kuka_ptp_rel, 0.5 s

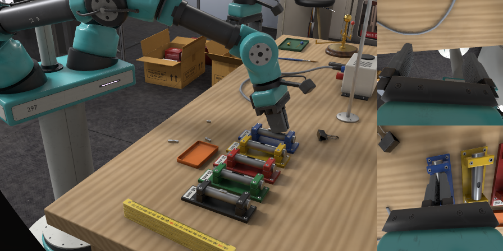R joints -28 79 45 -30 48 28, 830 157 53, 34 10 -94, 27 -96 0, 5. L joints 1 24 111 -27 48 19, 563 341 182, 0 0 -100, 0 -100 0, 94. Camera 1302 -602 517, -64 61 -47, 70 72 -1

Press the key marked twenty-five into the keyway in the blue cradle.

R: PTP_REL {A1 -0.08, A2 -2.94, A3 6.35, A4 -4.05, A5 -5.87, A6 4.26}
R: GRIP(0.0)
